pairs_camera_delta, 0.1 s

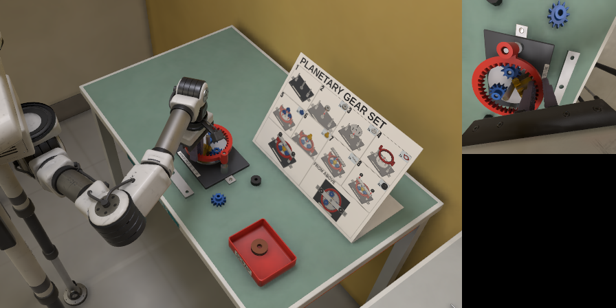R -94 -1 1328, -1 66 76, -51 65 -57, 16. Base. Camera 1932, 0 -65 -76

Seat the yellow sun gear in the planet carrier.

position x=-2 y=+0 z=+1 rotation rx=+0.4 ry=+0.2 rz=-0.3 grip=-16 | base forward=+0 left=+0 turn_left=+0.0
